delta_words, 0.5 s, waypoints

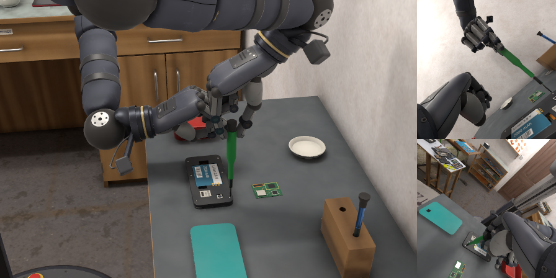R 34 465 719, -3 100 0, -98 -3 -19, 2, tips 15 35 124, 16 59 125, 6 45 63, -10 43 56, -22 42 50. L 33 531 831, 85 49 19, -51 86 6, 0, tips 21 -44 80, 18 -48 125, 6 -43 74, -10 -40 67, -22 -39 60. Base. Camera 1489, 0 56 83, 100 1 0

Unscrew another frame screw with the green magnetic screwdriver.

R up 3 near 1 cw 46 tipright 1 close 2t503526489i505474488r500499500l500500500 L right 0t500500499i500500500m500500500r500500500l500500500 B500500500
